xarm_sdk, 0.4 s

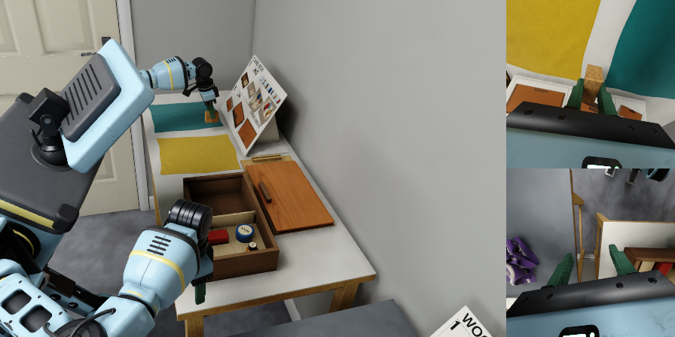R 462 -192 146, 1 0 -100, -48 87 0, 66. L 465 742 94, 20 5 -98, -26 96 0, 25. Base. Camera 520 -810 920, 7 81 -58, 100 -4 7
right.set_servo_cartesian([461.8, -192.5, 145.7, -179.9, 0.4, -151.0])
right.set_gripper_position(510)
left.set_servo_cartesian([464.9, 741.5, 94.3, -179.9, 11.9, -164.8])
left.set_gripper_position(191)
base.move(0.0, 0.0, 0.0)

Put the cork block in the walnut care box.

right.set_servo_cartesian([461.6, -192.7, 145.5, -180.0, 0.4, -151.0])
left.set_servo_cartesian([471.0, 664.6, 144.4, -179.9, 11.7, -164.7])
left.set_gripper_position(0)
